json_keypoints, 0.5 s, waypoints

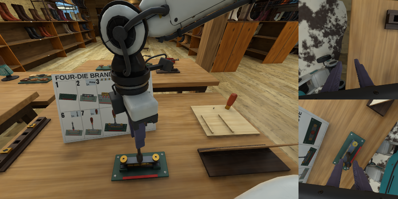R 333 -80 174, 0 0 -100, -100 -4 0, 29. L 340 310 98, 0 0 -100, 99 -13 0, 38. Base. Head -24 36. Camera 150 -36 444, 74 -33 -59, -41 -91 0
{"right": {"points": [332.8, -80.3, 293.9, 357.4, -78.9, 173.9, 308.6, -81.0, 173.8]}, "left": {"points": [339.7, 309.6, 218.2, 368.9, 305.7, 98.3, 311.3, 313.5, 98.1]}, "base": [0.0, 0.0, 0.000], "head": [-0.418, 0.628]}

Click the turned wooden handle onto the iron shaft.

{"right": {"points": [338.0, -117.4, 337.0, 375.1, -115.3, 217.1, 301.3, -118.9, 217.0]}, "left": {"points": [339.8, 310.0, 217.5, 369.0, 306.0, 97.6, 311.4, 313.6, 97.5]}, "base": [0.2, 0.0, 0.001], "head": [-0.416, 0.629]}
